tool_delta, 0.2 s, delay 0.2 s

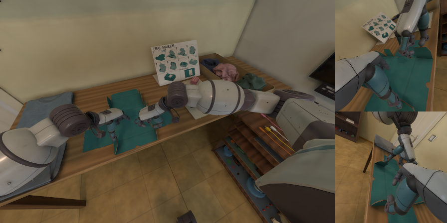R -96 507 331, -8 100 2, -100 -8 4, 20, tips 24 30 134, 25 87 136, 8 54 93. L -249 510 327, 2 100 4, -35 5 -94, 76, tips 21 8 154, 21 -123 155, 8 -54 93. Base. Camera 591, 0 76 65, 100 0 0

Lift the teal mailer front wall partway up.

R504486500503502481499t500500500i500500500m500501500 L494472512494500506499t500499500i500501500m500500501 B500500500
